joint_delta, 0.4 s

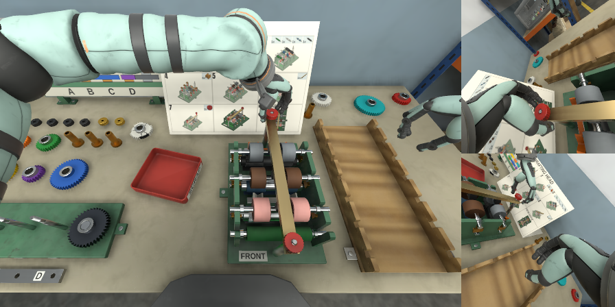R joints 21 72 30 129 125 -116 53, 413 -343 192, 0 0 -100, 91 42 0, 21, tips 13 22 104, 18 56 105, 3 56 105. L joints 111 36 -80 93 100 -61 49, 523 -100 152, -1 -1 -100, -58 82 -1, 40, tips 12 -13 105, 18 -66 105, 3 -65 105. Torso joints 161. Base. Head 0 42. Camera 196 -2 462, 56 0 -83, 0 -100 0

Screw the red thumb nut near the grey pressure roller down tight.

R501499499499499500499501t500500500i500500500m500500500 L505471499446510491488492t500500500i500500500m501499500 B500500500 E500499
